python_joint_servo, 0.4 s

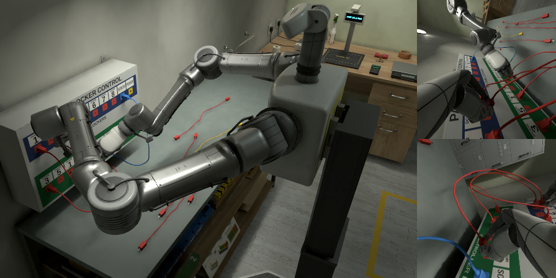R joints 84 19 -107 76 17 -19 38, 727 167 175, 63 1 -78, 1 100 2, 3, tips 16 37 134, 17 65 135, 7 48 69, -11 46 61. L joints 51 72 -40 102 100 -47 -71, 728 325 344, 63 -2 -77, 1 100 -3, 2, tips 17 -38 134, 18 -64 135, 7 -49 68, -12 -46 60. Torso joints 873. Base. Camera -124 987 1028, 36 -75 -56, -89 -46 3
right.servo_j([1.473, 0.328, -1.873, 1.332, 0.304, -0.329, 0.659])
right.gripper.move(0.003)
right.move_thumb(0.016, 0.037, 0.134)
right.move_index(0.017, 0.065, 0.135)
right.move_middle(0.007, 0.048, 0.069)
right.move_ring(-0.011, 0.046, 0.061)
left.servo_j([0.888, 1.252, -0.707, 1.772, 1.740, -0.827, -1.232])
left.gripper.move(0.002)
left.move_thumb(0.017, -0.038, 0.134)
left.move_index(0.018, -0.064, 0.135)
left.move_middle(0.007, -0.049, 0.068)
left.move_ring(-0.012, -0.046, 0.060)
torso.move(0.873)
base.move(0.000, 0.000, 0.000)

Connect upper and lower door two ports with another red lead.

right.servo_j([1.508, 0.301, -1.917, 1.257, 0.390, -0.252, 0.642])
right.gripper.move(0.000)
right.move_thumb(0.017, 0.044, 0.133)
right.move_index(0.018, 0.058, 0.133)
left.servo_j([0.913, 1.214, -0.710, 1.711, 1.743, -0.850, -1.261])
left.gripper.move(0.000)
left.move_thumb(0.017, -0.054, 0.129)
left.move_index(0.019, -0.048, 0.129)
